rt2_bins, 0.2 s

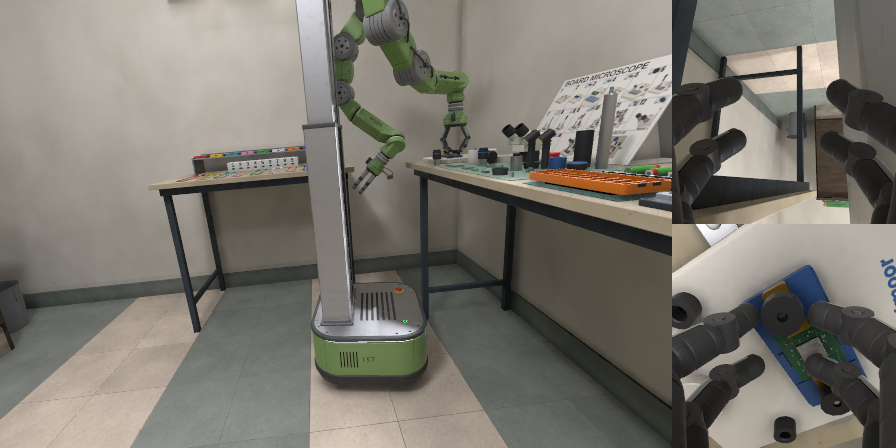R 398 169 872, 0 0 -100, -95 32 0, 28, tips 18 -22 147, 18 22 146, -18 21 146, -18 -21 146. L -11 204 733, -67 7 -74, -10 -99 0, 49, tips 18 33 147, 18 -33 146, -18 -33 146, -18 33 146. Base. Camera 42 -1208 943, -12 96 -26, 99 10 -8

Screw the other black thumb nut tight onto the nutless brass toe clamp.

0 122 128 128 128 128 217 198 128 128 128 128 128 128 128 128 128 128 128 128 128 128 128 128 128 128 154 128 128 128 128 128 128 128 128 128 128 128 128 128 128 128
